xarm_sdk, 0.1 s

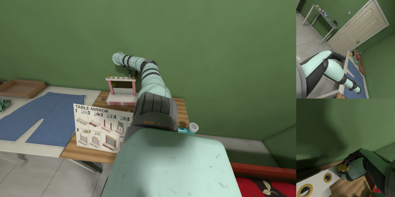R 256 -771 253, 0 1 -100, -79 -61 -1, 20, tips 12 23 104, 18 55 105, 3 55 104. L 408 108 363, 48 -88 1, -84 -46 29, 81, tips 13 10 103, 18 -89 104, 3 -89 105. Base. Head -80 45. Camera 31 -83 721, 9 -70 -71, -98 -17 5
right.set_servo_cartesian([256.0, -770.7, 252.7, -179.5, 0.4, -52.4])
right.set_gripper_position(209)
right.move_thumb(12.3, 22.8, 104.3)
right.move_index(17.8, 55.1, 105.0)
right.move_middle(3.4, 55.3, 104.4)
left.set_servo_cartesian([407.8, 107.7, 362.7, 88.0, -72.9, 30.8])
left.set_gripper_position(850)
left.move_thumb(12.7, 10.3, 103.3)
left.move_index(17.8, -89.0, 104.3)
left.move_middle(3.4, -89.5, 105.3)
base.move(0.0, 0.0, 0.0)
head.move(-80.0, 44.5)

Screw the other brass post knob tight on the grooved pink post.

right.set_servo_cartesian([255.6, -769.3, 252.6, -180.0, 0.7, -59.4])
right.set_gripper_position(53)
right.move_thumb(13.8, 36.0, 101.3)
right.move_index(16.9, 47.4, 103.2)
right.move_middle(3.4, 54.3, 103.4)
left.set_servo_cartesian([407.6, 107.9, 362.7, 87.6, -73.0, 31.2])
base.move(0.1, 0.0, 0.0)
head.move(-79.9, 44.5)
